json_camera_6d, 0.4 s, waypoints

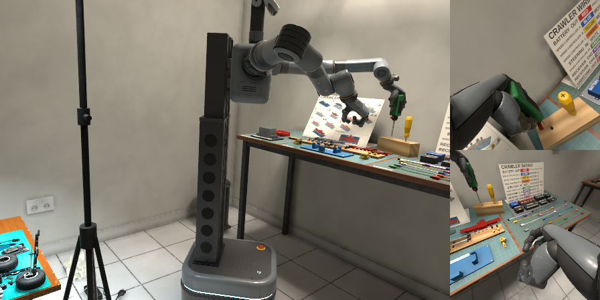R 526 -108 1384, -10 70 70, 96 24 -11, 6, tips 17 30 108, 25 63 109, 6 43 75, -13 40 67. L 889 -217 1727, 3 98 19, -92 10 -39, 35, tips 18 -18 123, 26 -70 124, 6 -69 124, -16 -87 121. Base. Camera 1135, 5 -98 -21
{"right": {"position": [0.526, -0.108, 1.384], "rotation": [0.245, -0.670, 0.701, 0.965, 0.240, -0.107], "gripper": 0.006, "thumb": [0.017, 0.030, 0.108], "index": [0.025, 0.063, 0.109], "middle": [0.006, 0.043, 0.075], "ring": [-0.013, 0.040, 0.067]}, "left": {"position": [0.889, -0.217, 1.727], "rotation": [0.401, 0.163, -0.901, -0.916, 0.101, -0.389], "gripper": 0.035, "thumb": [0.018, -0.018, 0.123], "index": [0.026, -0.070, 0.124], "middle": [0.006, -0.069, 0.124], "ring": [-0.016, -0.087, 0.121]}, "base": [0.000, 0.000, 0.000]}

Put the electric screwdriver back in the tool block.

{"right": {"position": [0.525, -0.108, 1.384], "rotation": [0.244, -0.670, 0.701, 0.965, 0.239, -0.107], "gripper": 0.006, "thumb": [0.017, 0.030, 0.108], "index": [0.026, 0.063, 0.109], "middle": [0.006, 0.043, 0.075], "ring": [-0.013, 0.040, 0.067]}, "left": {"position": [0.886, -0.187, 1.733], "rotation": [0.394, 0.149, -0.907, -0.919, 0.094, -0.384], "gripper": 0.020, "thumb": [0.022, -0.055, 0.111], "index": [0.024, -0.046, 0.116], "middle": [0.006, -0.055, 0.119], "ring": [-0.016, -0.087, 0.121]}, "base": [0.000, 0.000, 0.000]}
